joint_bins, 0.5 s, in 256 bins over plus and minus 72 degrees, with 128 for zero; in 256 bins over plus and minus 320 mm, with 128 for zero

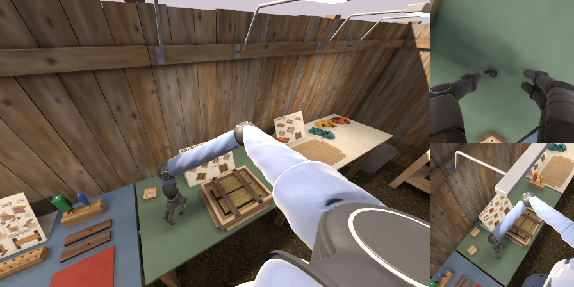R joints 75 26 -107 102 -70 -19 43, 644 -53 49, 0 0 -100, -53 85 0, 84, tips 0 -54 177, 15 52 178, -15 53 178. Torso joints 901. Base. Camera 135 -46 931, 71 -38 -60, -47 -88 0

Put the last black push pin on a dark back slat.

126 129 132 127 125 127 161 140 128 128 128 128 128 128 128 128 128 128 128 128 128
